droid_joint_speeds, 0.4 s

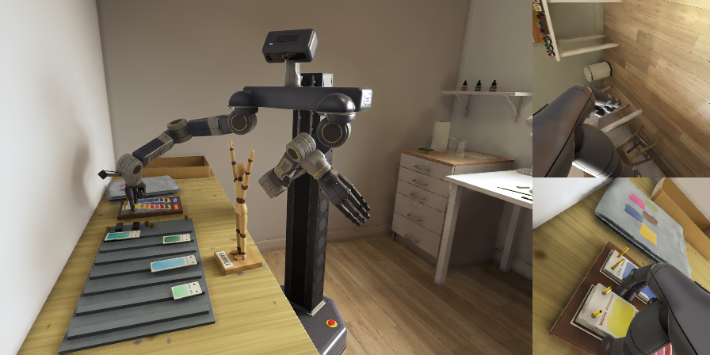R joints 63 79 -106 70 56 -98 134, 427 -522 43, -2 -2 -100, -53 -85 3, 57, tips 15 11 124, 24 82 125, 6 83 125, -10 41 62, -21 40 56. L joints -69 46 81 135 -95 -93 -35, 199 341 186, -70 29 -65, -58 -76 29, 96, tips 15 12 123, 21 -106 124, 4 -106 125, -13 -107 122, -28 -104 102. Torso joints 515. Base. Camera 1054 718 533, -74 -61 -27, -64 77 1

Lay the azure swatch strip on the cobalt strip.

[0.01, 0.10, 0.02, 0.07, 0.08, -0.05, 0.00, 0.42, 0.000, 0.005, 0.000, 0.000, -0.005, 0.000, 0.000, -0.005, 0.000, 0.000, 0.000, 0.007, -0.001, 0.000, 0.005, 0.00, 0.00, 0.00, 0.00, 0.00, 0.00, 0.00, 0.00, 0.000, 0.000, 0.000, 0.000, 0.000, 0.000, 0.000, 0.000, 0.000, 0.000, 0.000, 0.000, 0.000, 0.000, 0.000, 0.000, 0.000, 0.000, 0.000]
